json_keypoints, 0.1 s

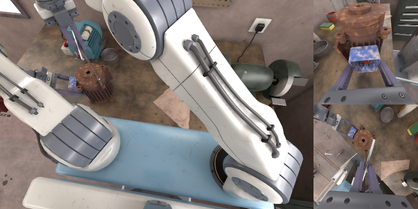R 552 291 376, 0 1 -100, 70 -72 -1, 11. L 563 438 88, 23 -77 -60, -96 -29 0, 62. Camera 221 -9 726, 43 8 -90, 16 -99 -1
{"right": {"points": [552.3, 290.6, 496.4, 541.5, 302.5, 376.5, 563.0, 280.4, 376.3]}, "left": {"points": [535.1, 529.6, 159.9, 523.5, 426.0, 87.7, 602.1, 449.4, 88.1]}}

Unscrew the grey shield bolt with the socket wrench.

{"right": {"points": [552.3, 290.7, 495.2, 526.9, 316.5, 375.5, 577.6, 267.0, 375.0]}, "left": {"points": [536.2, 529.9, 160.5, 528.0, 427.7, 88.7, 596.7, 447.0, 88.9]}}
